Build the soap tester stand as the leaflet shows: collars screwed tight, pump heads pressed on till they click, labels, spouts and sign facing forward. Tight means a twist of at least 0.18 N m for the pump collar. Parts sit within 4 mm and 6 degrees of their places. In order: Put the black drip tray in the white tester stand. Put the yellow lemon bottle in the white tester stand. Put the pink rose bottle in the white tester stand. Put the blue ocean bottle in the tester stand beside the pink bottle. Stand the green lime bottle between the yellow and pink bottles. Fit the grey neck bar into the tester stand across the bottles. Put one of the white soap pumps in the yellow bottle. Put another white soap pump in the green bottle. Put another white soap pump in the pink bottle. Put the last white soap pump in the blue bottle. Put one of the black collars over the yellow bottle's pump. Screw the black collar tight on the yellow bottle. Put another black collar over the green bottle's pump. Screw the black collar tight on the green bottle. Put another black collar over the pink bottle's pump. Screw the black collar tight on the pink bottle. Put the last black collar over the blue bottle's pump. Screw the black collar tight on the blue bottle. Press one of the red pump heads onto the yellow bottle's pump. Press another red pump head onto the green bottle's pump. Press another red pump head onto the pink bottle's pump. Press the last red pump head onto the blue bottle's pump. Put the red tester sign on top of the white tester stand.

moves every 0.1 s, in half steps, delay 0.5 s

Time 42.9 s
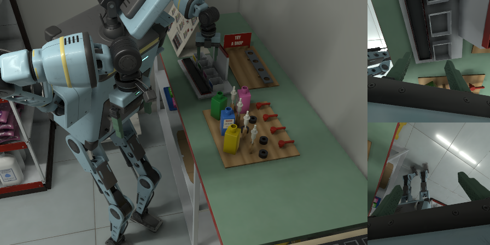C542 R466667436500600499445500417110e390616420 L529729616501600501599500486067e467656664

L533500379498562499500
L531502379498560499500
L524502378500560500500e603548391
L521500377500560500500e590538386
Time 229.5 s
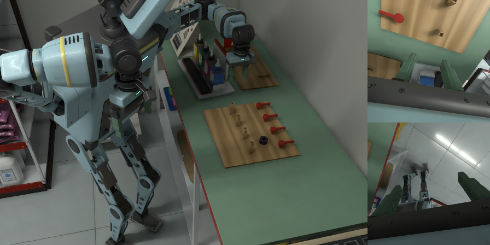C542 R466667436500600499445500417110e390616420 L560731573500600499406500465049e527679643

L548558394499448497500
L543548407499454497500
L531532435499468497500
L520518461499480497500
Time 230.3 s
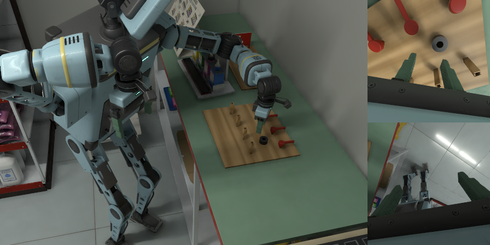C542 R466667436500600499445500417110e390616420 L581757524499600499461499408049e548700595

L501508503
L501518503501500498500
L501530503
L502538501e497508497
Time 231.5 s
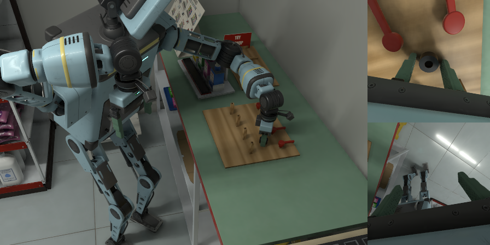C542 R466667436500600499445500417110e390616420 L584769519501600499470499405049e548704588

L500500500500500500460
L500500500500500500490
L500496500500500500490
L499490502500498500490
L493480517500488500500
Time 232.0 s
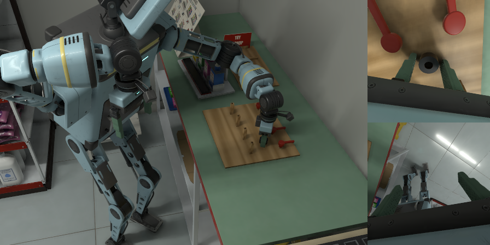C542 R466667436500600499445500417110e390616420 L584769519501600499470499405042e548705588

L483466536500474500500
L470454563500456500500
L459444589500438500500
L452438606499424502500
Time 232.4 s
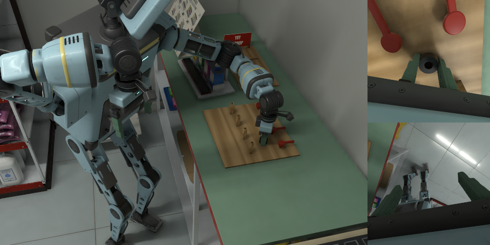C542 R466667436500600499445500417110e390616420 L584769519501600499470499405035e548704588

L448436610499420502500
L446436614501418503500e458448612
L446436614501416503500e449440609
L446434614501416503500e439432607
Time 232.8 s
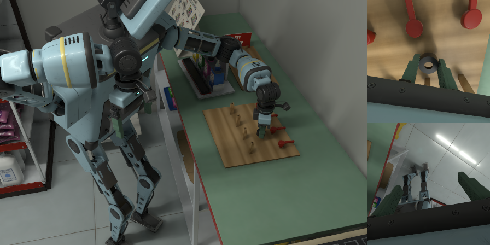C542 R466667436500600500445500417110e390616420 L580762527502600499490499401035e547702598

L446436614501418503500
L446436614499418502500
L446436614499418502500
L446444614499416502500
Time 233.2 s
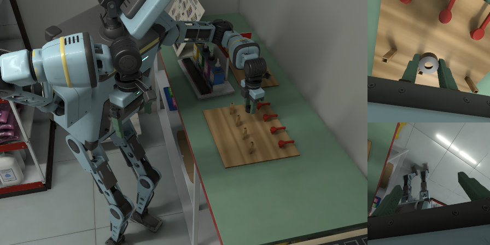C542 R466667436500600500445500417110e390616420 L569748551502600499547498412035e540694623

L447454612500416500500
L449468609502420501500
L454482600499428502500e384446530
L463494580499442502500e406464518
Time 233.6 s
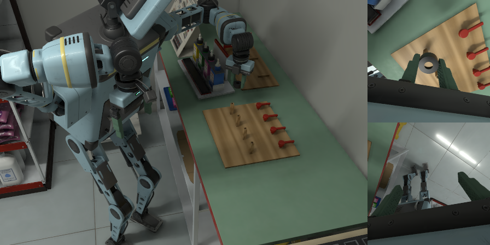C542 R466667436500600499445500417110e390616420 L558734576502600500590498456035e524678646

L476500553500462500500e439478507
L488502530502480501500
hold
hold
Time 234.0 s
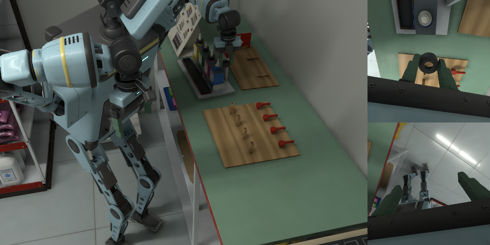C542 R466667436500600500445500417110e390616420 L546724600501600500598499517035e497660660

hold
L499506502
L498514504498500499500
L498528504
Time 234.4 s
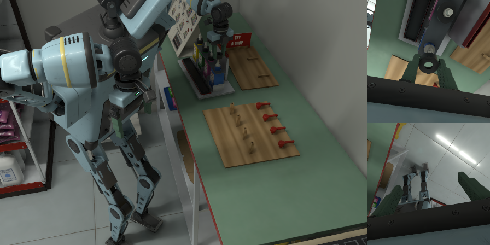C542 R466667436500600499445500417110e390616420 L540723613500600500588499547035e482654662

L499540502
L500546500
L500544500
L500532500
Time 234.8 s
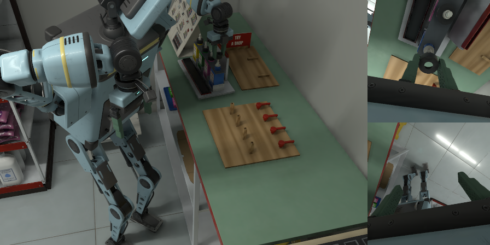C542 R466667436500600499445500417110e390616420 L540724614500600501588500547035e482654662

L500520500
hold
hold
hold
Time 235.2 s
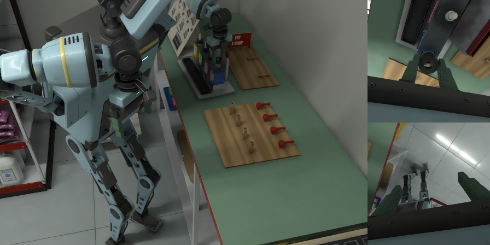C542 R466667436500600499445500417110e390616420 L540732614500600500588500548035e483654662

hold
hold
L500504500500546500500e501508503
L502504501500592500500
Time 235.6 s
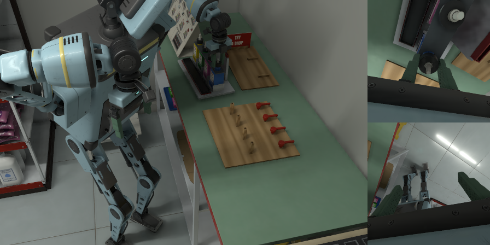C542 R466667436500600499445500417110e390616420 L540735614501600499588500548035e484655662

L502504501500608500500
L502504501499610502500e499502502
L502504501499610502500
L500504500499610502500e499506502
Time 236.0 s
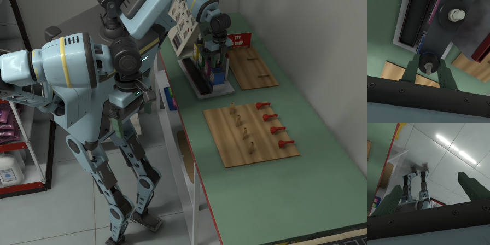C542 R466667436500600499445500417110e390616420 L540736614501600500588499548035e485655662

L500504500500610500500
L500504500500610500500
L500504500501610503500e504504502
L500504500501608503500
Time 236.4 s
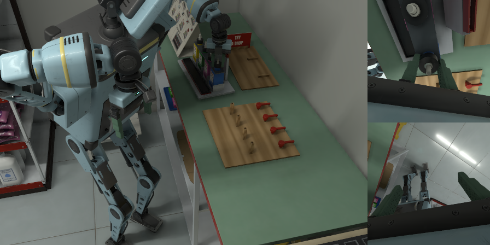C542 R466668436500600499445500417110e390616420 L540736614501600500597499475035e485656662

L499504502502610501500
L499504502502610501500e502504501
L499504502502610501500
L499504502502610501500
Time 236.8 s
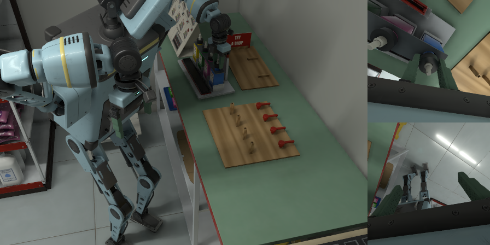C542 R466667436500600499445500417110e390616420 L540736613502600499547499412035e485656662

L499504502502610501500e502504501
L499504502502610501500
L499504502502610501500
L499504502500612500500e500502500
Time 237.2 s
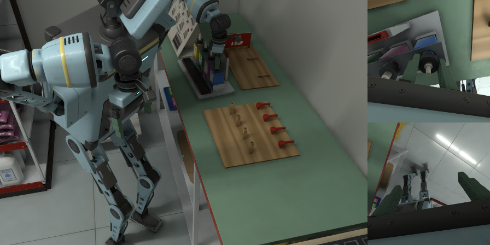C542 R466667436500600499445500417110e390616420 L540736613501600499468500405035e485656662

L498504504500612500500
L498504504500610500500e499504502
L499504502500610500500
L499504502500610500500
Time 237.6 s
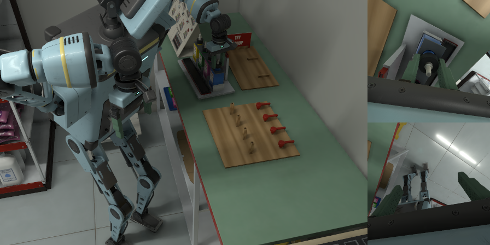C542 R466667436500600499445500417110e390616420 L540737613501600499408500460035e485657662

L498504504500610500500e501504498
L498504504500610500500
L501504503500610500500
L501504503500610500500e502504501
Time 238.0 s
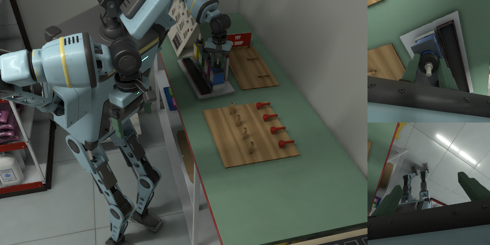C542 R466667436500600499445500417110e390616420 L540737613501600499409501541035e485657662

L501504503500610500500
L501504503500602500500
L499504502500564500500
hold
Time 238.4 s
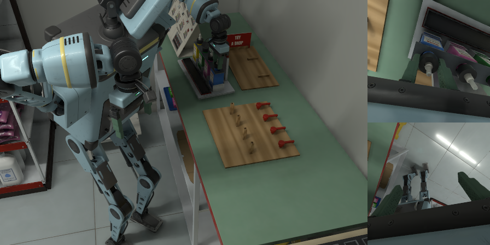C542 R466668436500600499445500417110e391616420 L540737613501600499469501595035e484657663

hold
hold
L501504503502502501510
hold
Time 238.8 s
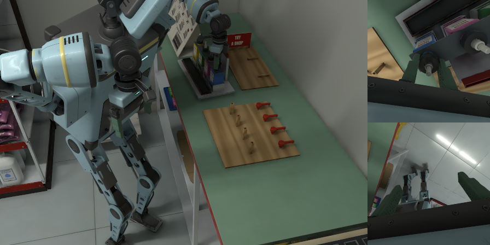C542 R466667436500600499445500417110e390616420 L540737614501600499546500589035e485657663

L499504502500500500500
L500500500
L501496498500476500500e497506501
L501496498500432500500
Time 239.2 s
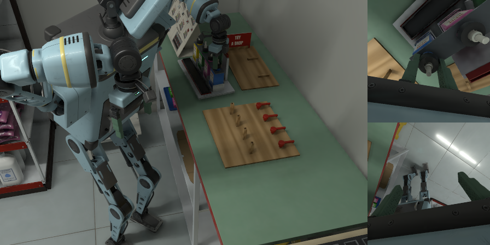C542 R466667436500600499445500417110e390616420 L540737614501600500555500584035e484657663

L501496498500402500500e500502500
L500496500500392500500
L500500500500392500500e502500501
L500500500500392500500
